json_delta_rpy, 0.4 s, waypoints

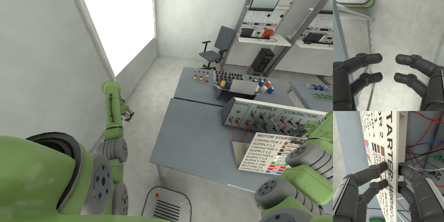R 531 -593 1103, -1 -1 -100, 99 11 -1, 0, tips 18 -7 144, 18 6 146, -18 7 146, -18 -8 145. L 468 402 1055, 0 0 -100, 0 100 0, 20, tips 18 18 130, 18 -18 131, -18 -17 130, -18 18 130. Base. Head 14 50. Camera 107 20 1667, 62 16 -77, 25 -97 0

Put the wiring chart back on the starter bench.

{"right": {"position": {"x": -1.1, "y": 1.1, "z": -0.3}, "grip": 0.02, "thumb": {"thumb_x": 0.0, "thumb_y": -3.7, "thumb_z": 0.4}, "index": {"index_x": 0.0, "index_y": 2.7, "index_z": -0.3}, "middle": {"middle_x": 0.0, "middle_y": 2.6, "middle_z": -0.3}, "ring": {"ring_x": 0.0, "ring_y": -3.8, "ring_z": 0.1}}, "left": {"position": {"x": 0.7, "y": -1.4, "z": 0.5}, "rotation": {"roll": 0.1, "pitch": 0.0, "yaw": 0.0}, "grip": 0.16, "thumb": {"thumb_x": 0.0, "thumb_y": 0.4, "thumb_z": 0.0}, "index": {"index_x": 0.0, "index_y": -0.7, "index_z": -0.5}, "middle": {"middle_x": 0.0, "middle_y": -0.7, "middle_z": 0.0}, "ring": {"ring_x": 0.0, "ring_y": 0.5, "ring_z": 0.0}}}
